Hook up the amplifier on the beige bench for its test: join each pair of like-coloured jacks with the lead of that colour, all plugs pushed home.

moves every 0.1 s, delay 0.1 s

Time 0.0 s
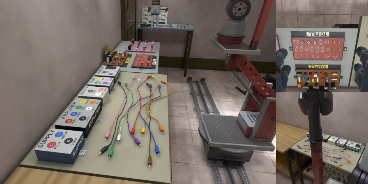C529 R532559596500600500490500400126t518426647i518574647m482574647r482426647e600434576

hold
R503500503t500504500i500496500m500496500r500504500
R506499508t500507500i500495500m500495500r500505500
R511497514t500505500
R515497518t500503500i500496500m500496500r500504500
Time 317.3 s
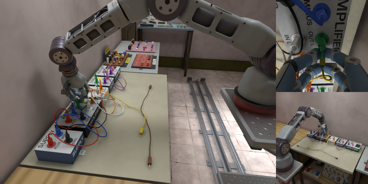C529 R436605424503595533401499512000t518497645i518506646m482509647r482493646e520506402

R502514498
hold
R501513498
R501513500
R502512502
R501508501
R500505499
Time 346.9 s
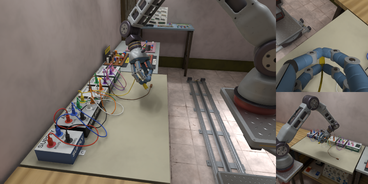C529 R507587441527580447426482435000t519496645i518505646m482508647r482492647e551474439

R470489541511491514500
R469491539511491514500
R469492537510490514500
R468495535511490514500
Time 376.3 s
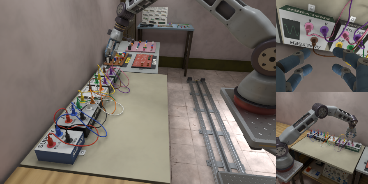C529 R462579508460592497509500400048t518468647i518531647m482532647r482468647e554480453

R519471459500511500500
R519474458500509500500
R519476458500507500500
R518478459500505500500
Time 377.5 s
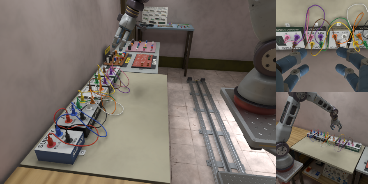C529 R478558473460591505488500401055t518465647i518535647m482535647r482465647e573454427

hold
hold
hold
hold
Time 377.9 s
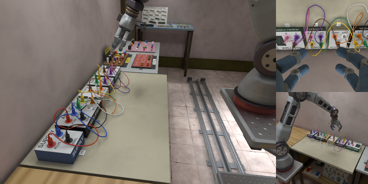C529 R478559473460591505488500401055t518465647i518535647m482535647r482465647e573454428

hold
hold
hold
hold
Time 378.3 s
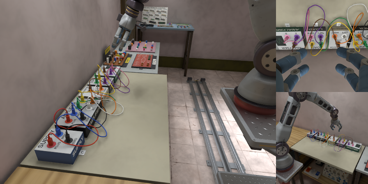C529 R478559473460591505488500401055t518465647i518535647m482535647r482465647e573454428

done
